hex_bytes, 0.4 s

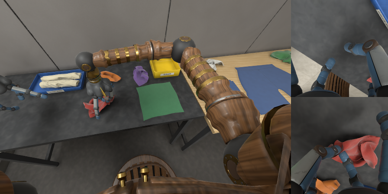R -243 577 393, 0 100 0, -99 0 17, 0, tips 0 -9 179, 116 0 177, 0 10 179, -119 0 176. L -683 509 330, 0 100 0, -17 0 99, 40, tips 0 30 179, 146 0 157, 0 -30 179, -146 0 158. Base. Head -10 54. Camera 649, 0 81 59, 100 0 0

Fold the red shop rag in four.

7FE80F7DD7F4803800FFF800800800800800800800800800800800800800800800800800800CAE800800800800800800800800800800800800800800800800800
